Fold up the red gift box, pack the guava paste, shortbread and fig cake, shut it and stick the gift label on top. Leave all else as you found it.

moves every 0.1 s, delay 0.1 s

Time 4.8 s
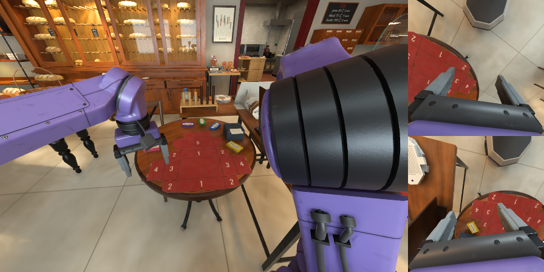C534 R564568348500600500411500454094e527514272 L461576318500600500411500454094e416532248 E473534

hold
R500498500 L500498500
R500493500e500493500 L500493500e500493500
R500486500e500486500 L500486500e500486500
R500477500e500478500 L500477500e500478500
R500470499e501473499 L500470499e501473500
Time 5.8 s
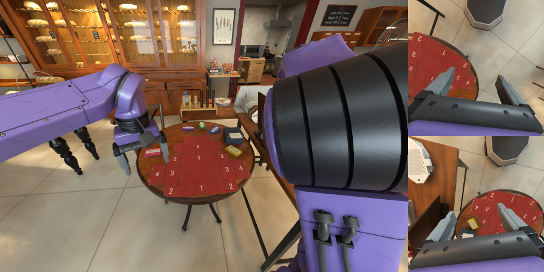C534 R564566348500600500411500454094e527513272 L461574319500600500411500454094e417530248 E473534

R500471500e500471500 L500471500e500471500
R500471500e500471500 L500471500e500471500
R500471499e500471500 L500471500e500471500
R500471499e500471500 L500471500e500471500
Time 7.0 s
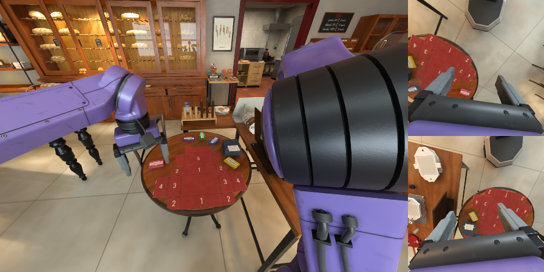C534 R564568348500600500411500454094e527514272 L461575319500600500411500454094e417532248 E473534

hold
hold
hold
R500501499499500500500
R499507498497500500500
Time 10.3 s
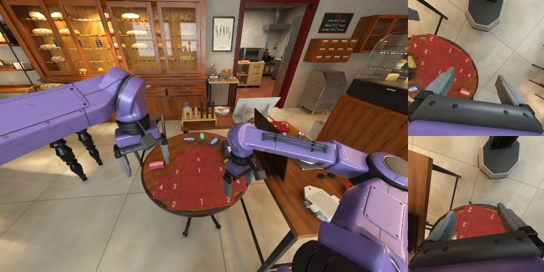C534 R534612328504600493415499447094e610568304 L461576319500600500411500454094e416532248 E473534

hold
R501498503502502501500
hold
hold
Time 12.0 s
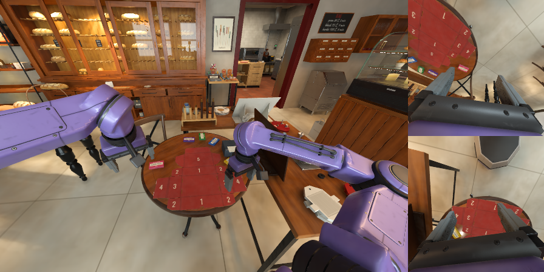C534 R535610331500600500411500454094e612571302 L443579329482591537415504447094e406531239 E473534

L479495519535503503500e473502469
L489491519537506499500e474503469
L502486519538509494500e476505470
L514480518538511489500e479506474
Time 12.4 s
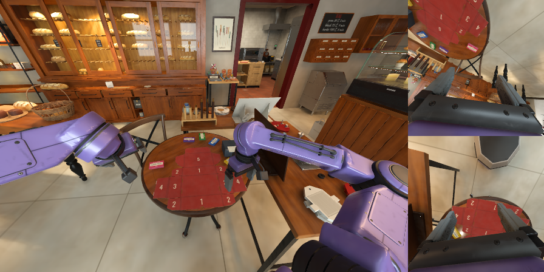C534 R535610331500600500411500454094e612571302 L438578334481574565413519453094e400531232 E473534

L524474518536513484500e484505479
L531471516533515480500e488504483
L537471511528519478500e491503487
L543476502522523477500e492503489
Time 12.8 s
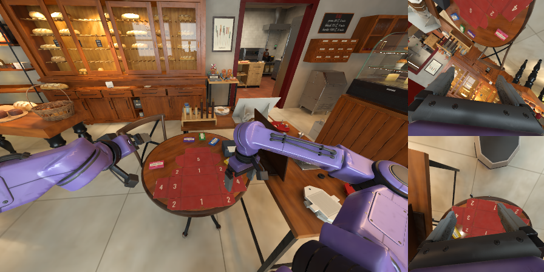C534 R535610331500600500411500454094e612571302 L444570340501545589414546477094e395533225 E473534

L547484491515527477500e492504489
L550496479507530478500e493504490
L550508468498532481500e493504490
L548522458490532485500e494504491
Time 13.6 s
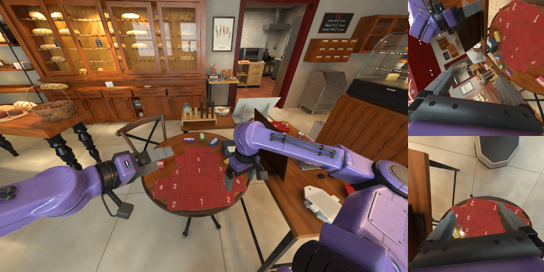C534 R535610331500600500411500454094e612571302 L472577320567536565440578518094e390535217 E473534

L495568435463517512500e496503492
L482568437463511517500e496503492
L470567440464506521500e496503493
L460563445466501524500e496502493
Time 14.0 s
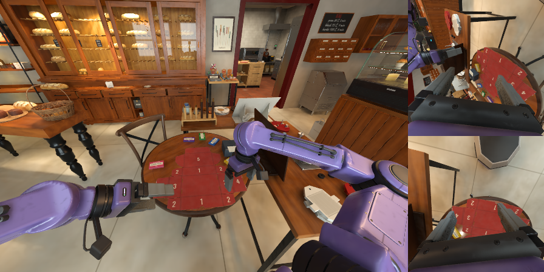C534 R535610331500600500411500454094e612571302 L470598300568565535431573499094e388536214 E473534

L452558451469497527500e497502494
L447551457473494528500e498502495
L444544463477491529500e498502495
L443536468481490529500e499501496
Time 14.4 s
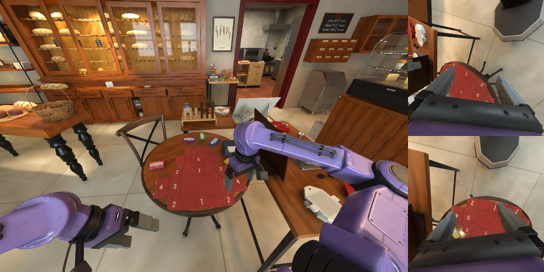C534 R535610331500600500411500454094e612571302 L455615286545588514415547477094e387537212 E473534

L445528474485489528500e499501496
L448522479488489526500e499501497
L454516484491490523500e499500498
L459512488494491520500e500500499
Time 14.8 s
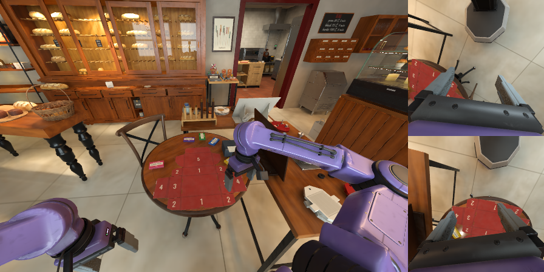C534 R535610331500600500411500454094e612571302 L441622278521598504409521463094e387538211 E473534

L466508491496492517500e500500499
L474505494497494513500e500500499
L482503496498495510500
hold
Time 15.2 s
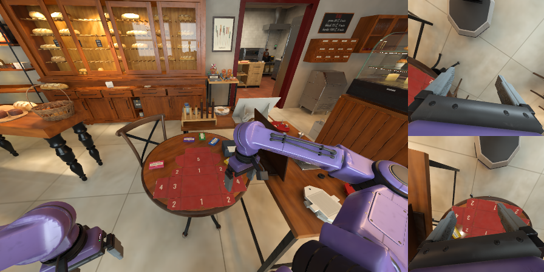C534 R535610331500600500411500454094e612571302 L430625275503600500411502455094e386538210 E473534

L495500499
hold
hold
hold
B500500502
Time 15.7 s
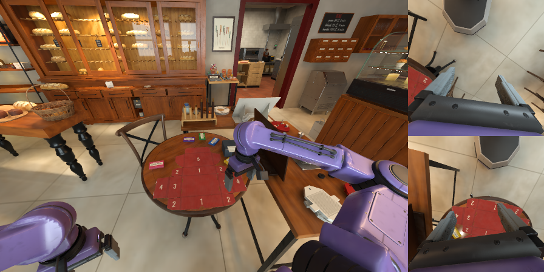C534 R535610331500600500411500454094e612571302 L428625275500600500412500453094e387537210 E473534

B501500512
B503500530
R498500500 B504500549
L498501500 B505500559
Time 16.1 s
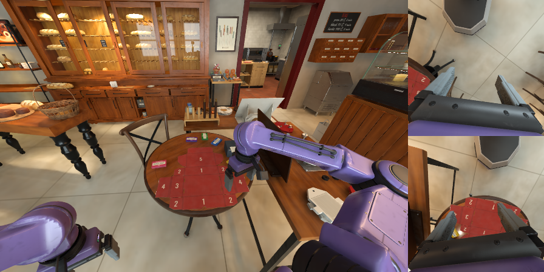C534 R535610331500600500411500454094e611571302 L428625275500600500411499453094e386537210 E473534

L498501499 B505500559
B504500550
B503500534
B503500514
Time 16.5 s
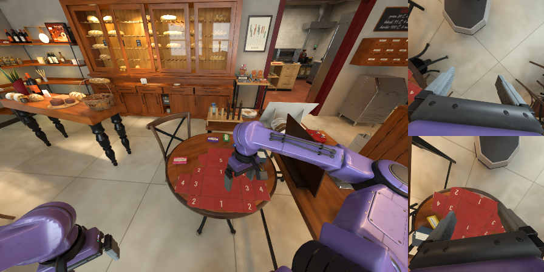C534 R535610331500600500411500454094e613571302 L429625275500600500411500453094e387537210 E473534

R502500500 L502499501 B509500502
B523500498
R500501502 B538500499
B551500499
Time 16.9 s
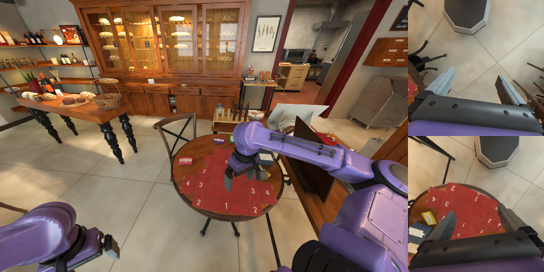C533 R534610332499600501411500453094e610571306 L428625276499600500411500453094e384538214 E473534

B558500500
B560500500
B556500500
B548500500
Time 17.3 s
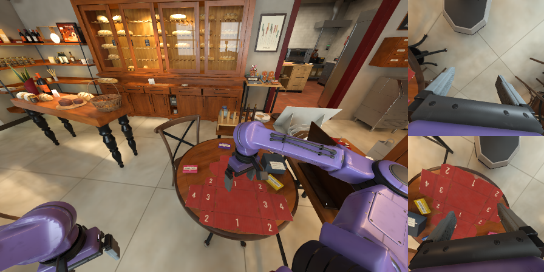C534 R535610331500600500411500454094e611571304 L429625275500600499411500453094e386537212 E473534

B536500500
B521500501
B507500498
B501500491
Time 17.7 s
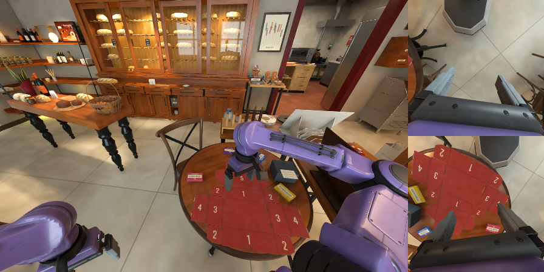C534 R535610330500600499411500454094e613571301 L429625275500600499411500454094e388537209 E473534

R502498496 B500500478
B502500465
R500501503 B504500454
R501501502 B505500445
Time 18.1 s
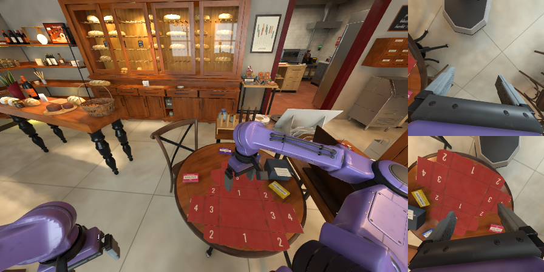C534 R535610331500600500411500454094e614571301 L428625275500600500411500453094e387537213 E473534

L501500501 B506500437
B506500429
B506500424
R501500500 B506500420
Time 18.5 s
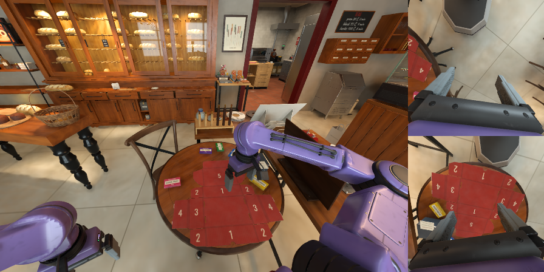C534 R535610331500600500411500454094e615571300 L429625275500600500411500454094e387537214 E473534

B507500419
B507500419
B507500421
B507500425
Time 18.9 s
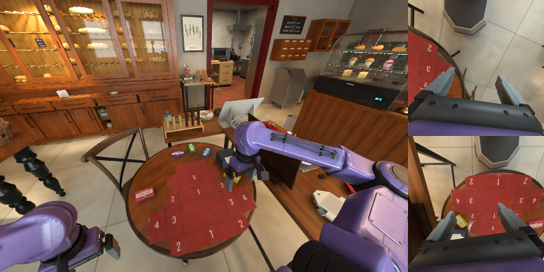C534 R535610331500600500411500454094e615572299 L429625275500600500411500454094e387537214 E473534

B506500430
B505500438
B504500447
R499500499 B504500458
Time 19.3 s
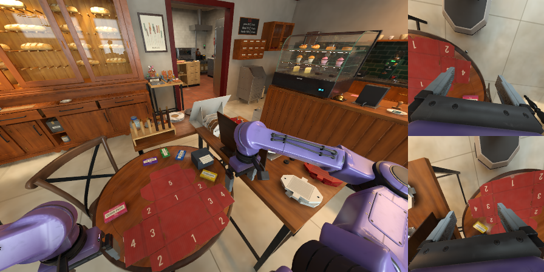C534 R535610331500600500411500454094e614572300 L429625275500600500411500453094e387537213 E473534

B503500469
R498500500 L499500499 B502500481
hold
hold
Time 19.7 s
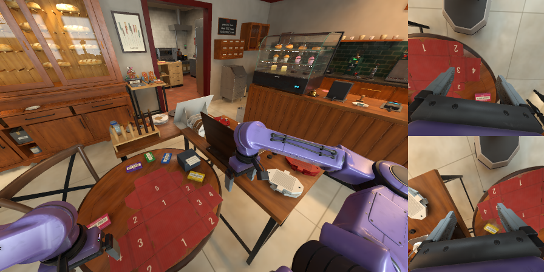C534 R535610331500600500411500454094e612571302 L429625275500600500411500453094e387537210 E473534

hold
hold
L500500500
hold
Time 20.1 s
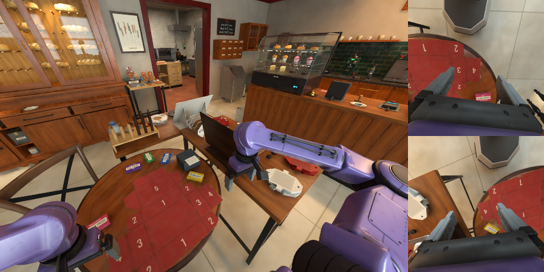C534 R535610331500600500411500454094e612571302 L429625275500600500411500453094e387537210 E473534

hold
hold
E510509
E535531
E565558
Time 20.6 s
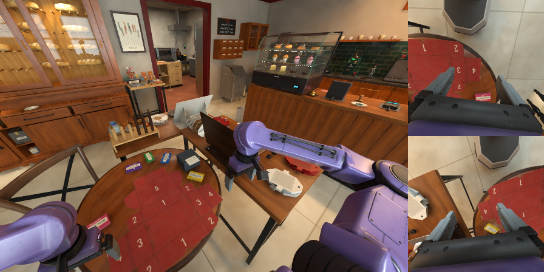C535 R537610330500600500411500455094e614571300 L429625277500600500411500455094e387537212 E474535

E584576
E582574
E558552
hold
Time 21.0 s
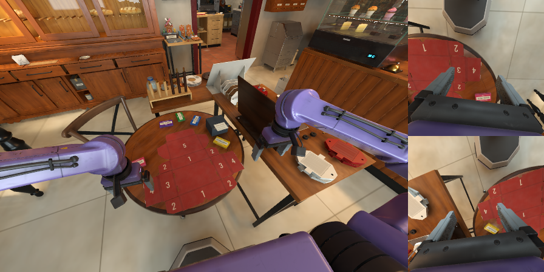C551 R567603317500600500401500485094e631565265 L449618300500600500401500485094e388531252 E492551

hold
hold
hold
hold
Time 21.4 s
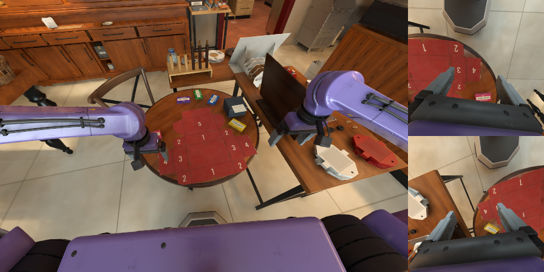C555 R574602313500600500400500492094e633563257 L454617304500600500400500492094e390529261 E496555

hold
R488513519500499501460 L503508516500498499460
R477526539500497501460 L506516532500497499460
R467538556500496502476 L508523547500496498464e519510536
R463543565500495502500 L509527554500495498500e520514539
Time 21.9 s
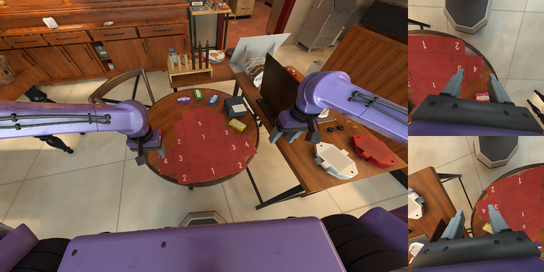C555 R570606320499600499400499491049e632560261 L455619310500600500400500490050e391530265 E496555

R461545567500494503500 L509528555501495497500
R460544566501494503500e456491565 L510527554501495497500
R459544566501494503500e453502563 L510526553502495497500
R459545566502494503500 L510526554502495497500
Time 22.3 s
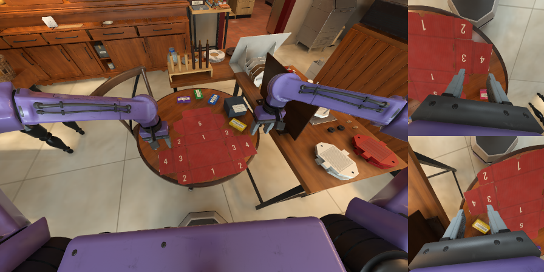C555 R557621342497600498401497485050e617551284 L458629328503600500401503485050e400535279 E496555

R459545567501495503500 L510527555501495497500
R460545565501495503500 L509528555501495497500e524529532
R463545559501495503500 L509530549501495498500e523530529
R469546549 L507533541501496498500e520531525
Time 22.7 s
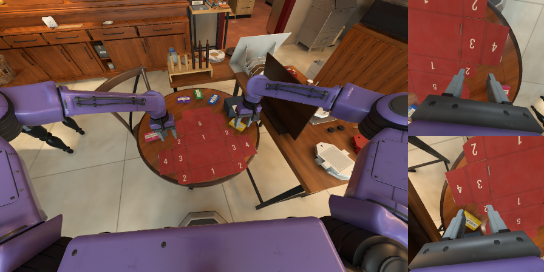C555 R545634361495600497402494479050e599556301 L461637344506600500402506479050e407543289 E496555

R478547533502497502500 L505537528e516529520
R488545519 L503539516501498499500e511527515
R494534509 L501531507
hold
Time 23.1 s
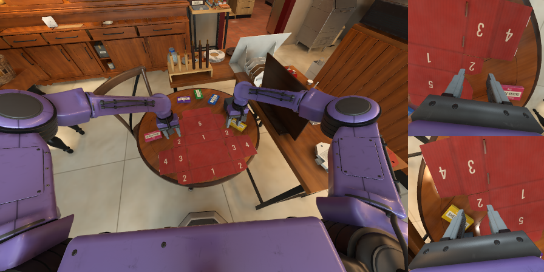C555 R540647369494600498403493477050e591563306 L462647351507600500403507477050e411550293 E496555

hold
L500502499501500500500
hold
hold
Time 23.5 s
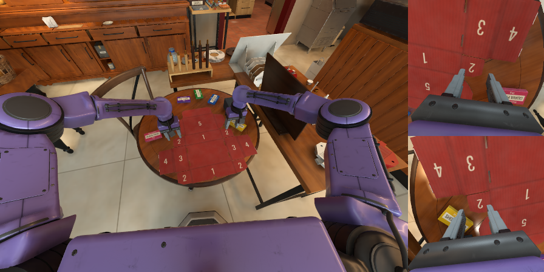C555 R539650370493600499403493477050e589566307 L462650351507600501403507477050e412553295 E496555

hold
R500511500 L500511500
R501522500 L501522500
R501531500e496519503 L501532500
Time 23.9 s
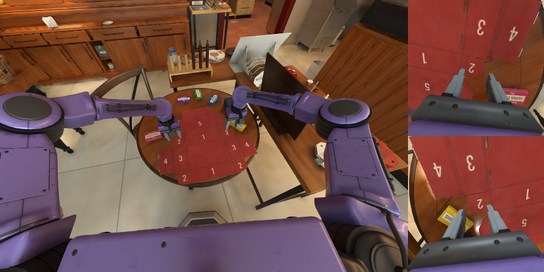C555 R539652370493600499403493477050e589567308 L462653351507600502403507477050e412554296 E496555

R501534500 L501534500
R500530500 L501530500
R499524499 L501524500
R496515499 L503515501
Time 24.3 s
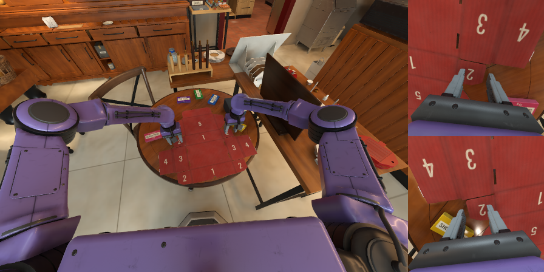C555 R540663370493600498403493477050e587573308 L462663351507600501403507477050e415560297 E496555

R494508498 L506509501e504510503
R492504498 L509503502
R491502498 L510502502
R492501498 L508501502
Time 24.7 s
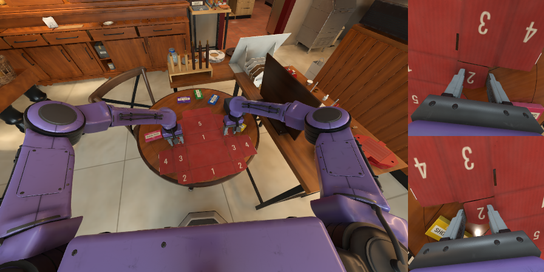C555 R538664370494600499403494477050e586574309 L464664352506600502403507477050e416561299 E496555

R494499499 L506499502
R494497499 L505497502
R495494499 L505494501
R494490498 L505489501
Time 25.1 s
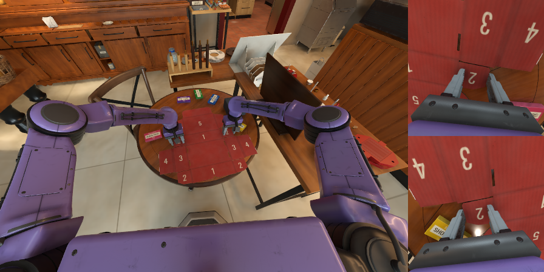C555 R538664370495600499403495477051e586573309 L464664352505600501403505477051e417561298 E496555

R493486497 L506485500
R491482497499500503500 L508481501501500497500
R489479497499500504500 L511479502501500496500
R485477496498500506500 L515477503501500495500
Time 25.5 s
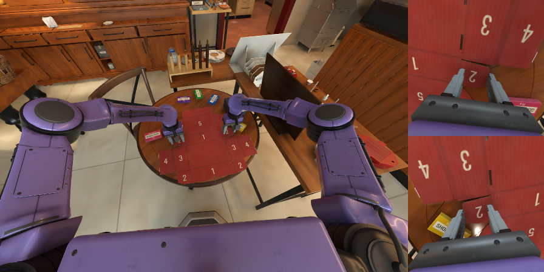C555 R537659370494600499403494477051e586570309 L465659352506600502403506477051e416558298 E496555

R481476495498499507500 L519476504501500493500
R476477494498499509500 L524476505502500491500
R472480493497499510500e502497499 L528478506502500489500
R468484492497500512500e502502500 L532483507503500488500
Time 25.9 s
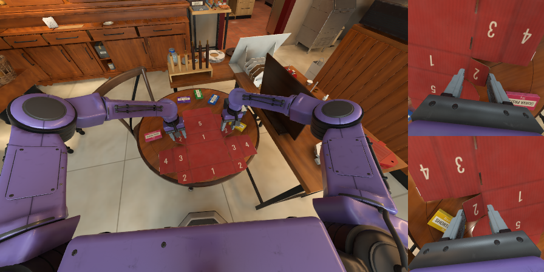C555 R533652369489599498403489477051e587568309 L469652354511599503403511477051e416555298 E496555

R465489492496500513500e502506500 L534488508503500486500e497508501
R464495492496500515500 L536495508503500485500e496514502
R465501492495500516500 L535500508503500484500
R468507492495500517500 L532507508503500483500
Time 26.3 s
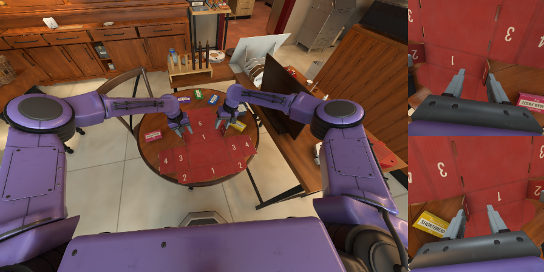C555 R522646367475597495406475477049e587568309 L480646357525597507406526478049e415556298 E496555

R472513493495500518500 L528513507503500483500
R478518495496500517500 L523519505503500484500
R483521497496500515500 L518522505503499485500
R487518498498500510500 L513518504503499489500
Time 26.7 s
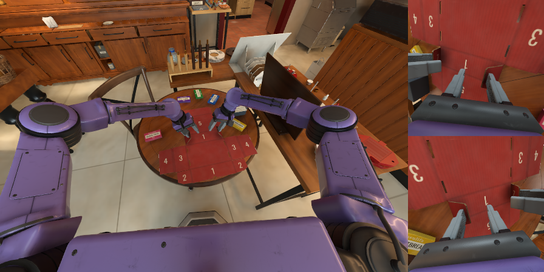C555 R515649364461591490411460479050e588572308 L487650357539592509411540479050e414562298 E496555

R491519497499500506500 L509519501
R494520498 L505520500501500497500
R497520499 L503520500
R499515500 L501515501
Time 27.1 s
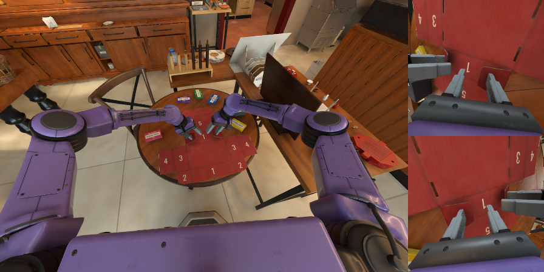C555 R512655364455588489414453479049e587578309 L490655358546588511414547479050e414568298 E496555

hold
R501499500501500498500 L499499500500500502500
R503491500501500496500 L497491499499500504500
R507485501502500492500e500486501 L493485498498500508500e506483501
